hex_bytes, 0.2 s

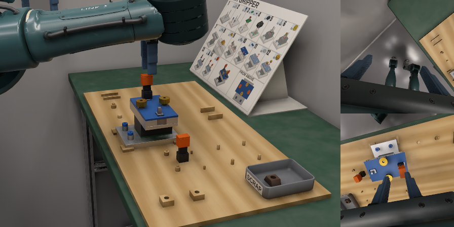R -45 310 982, 0 100 1, -34 -1 94, 34. L -366 229 1263, 0 100 0, 82 0 -57, 110. Base. Camera 484, 1 40 92, 100 -1 0

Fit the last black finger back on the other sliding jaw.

7BD618897800800800B07800800800800800800000800800800
